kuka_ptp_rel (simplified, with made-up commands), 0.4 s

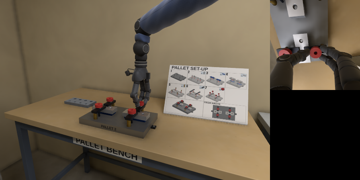R joints 82 70 -100 113 -76 -9 157, 605 -490 962, -1 0 -100, 90 -43 0, 28, tips 0 -26 176, 15 24 178, -15 24 178. Torso joints 868. Base. Camera -187 -543 1239, 96 10 -26, 10 -99 1

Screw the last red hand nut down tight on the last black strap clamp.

PTP_REL {A1 -0.04, A2 0.08, A3 0.04, A4 0.06, A5 0.11, A6 0.02, A7 3.81}
GRIP(34.4)
SET_thumb({thumb_x 0.0, thumb_y -14.9, thumb_z 3.2})
SET_index({index_x 0.0, index_y 12.5, index_z 2.3})
SET_middle({middle_x 0.0, middle_y 12.6, middle_z 2.3})
